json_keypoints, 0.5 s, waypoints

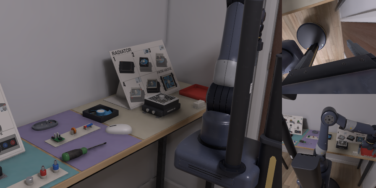R 128 -401 251, 0 0 -100, 0 -100 0, 110. Base. Camera -452 1210 692, 56 -76 -34, -80 -60 3
{"arm": {"points": [128.0, -400.7, 371.2, 128.0, -335.6, 251.2, 128.1, -465.6, 251.2]}, "base": [0.0, 0.0, 0.000]}

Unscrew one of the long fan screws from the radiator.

{"arm": {"points": [191.3, -340.1, 372.0, 214.5, -307.0, 252.0, 167.8, -372.9, 252.0]}, "base": [0.0, -0.1, 0.000]}
